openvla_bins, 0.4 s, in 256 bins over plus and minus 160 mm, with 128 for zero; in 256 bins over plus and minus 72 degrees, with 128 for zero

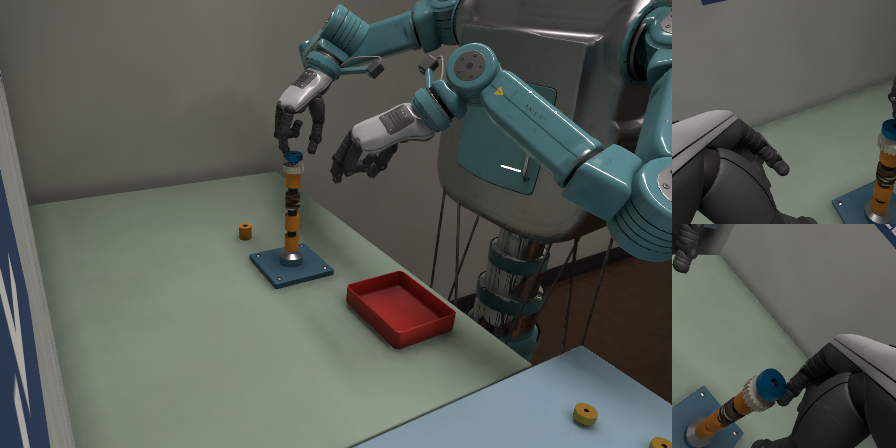R -66 -132 946, -6 90 43, -75 24 -61, 25, tips 15 17 124, 14 70 125, 6 44 74. L 31 -78 815, -31 58 75, 86 -17 49, 30, tips 15 -16 124, 15 -78 126, 6 -43 74. Base. Camera 514, 6 -90 -43

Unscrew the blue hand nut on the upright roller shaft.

123 134 112 128 128 128 77 128 128 128 129 131 129 128 128 128 128 128 128 128 128 128 79 128 128 128 128 128 128 128 128 128 128 128 128
